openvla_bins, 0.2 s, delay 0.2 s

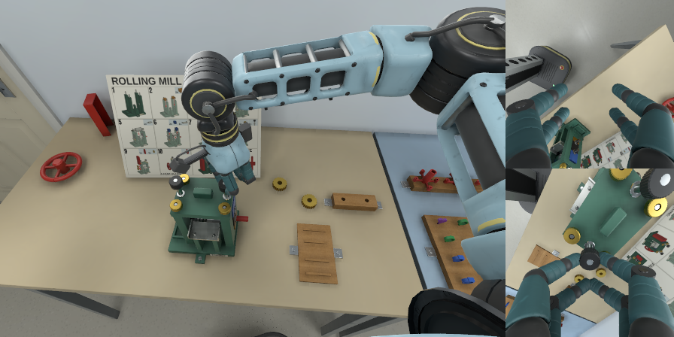R -41 22 502, 7 58 81, -56 -65 51, 17, tips 18 -16 129, 19 17 131, -19 5 125, -19 -5 125. L -460 155 331, 1 63 78, -72 -54 44, 56, tips 19 36 131, 19 -36 131, -19 -36 131, -19 36 131. Base. Camera 1485, 0 -62 -78

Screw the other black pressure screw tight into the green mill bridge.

130 130 126 127 154 160 6 128 128 128 128 128 128 128 128 128 128 128 128 128 128 128 128 128 128 129 128 128 128 128 128 128 128 128 128 128 128 128 128 128 128
